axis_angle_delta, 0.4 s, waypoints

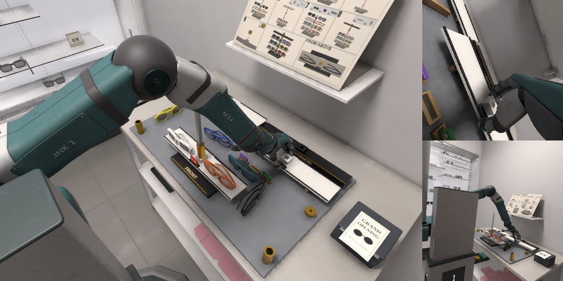R -71 -682 66, -35 -22 -91, 23 -96 14, 49, tips 15 13 124, 21 78 125, 4 75 125. Base. Camera -332 -161 712, 55 -44 -71, -65 -76 -3

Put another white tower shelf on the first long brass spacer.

position: 1.0 5.2 13.4; gripper: 3.4; thumb: 0.1 2.1 -0.3; index: 0.0 -1.3 -0.2; middle: 0.0 -0.7 -0.2
base: 0.0 0.0 0.0
